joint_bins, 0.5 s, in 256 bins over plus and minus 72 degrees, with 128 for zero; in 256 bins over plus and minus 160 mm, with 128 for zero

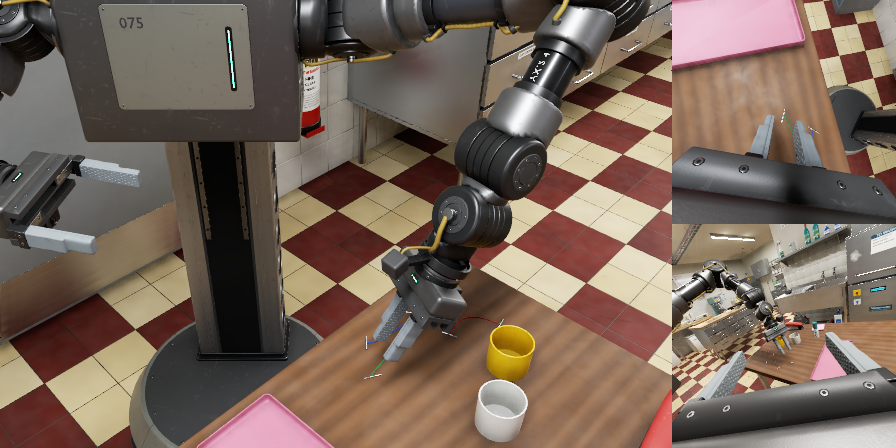R joints 44 33 -28 129 -50 -1 -98, 461 -28 274, 19 98 -7, 98 -20 -8, 110. L joints -55 130 23 118 -19 10 -102, 473 305 64, 15 -45 -88, -95 -32 0, 28. Torso joints 689. Camera 1082 230 719, -80 1 -60, 1 100 0

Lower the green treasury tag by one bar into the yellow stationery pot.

128 128 128 128 128 128 128 255 115 135 132 124 135 122 129 64 128
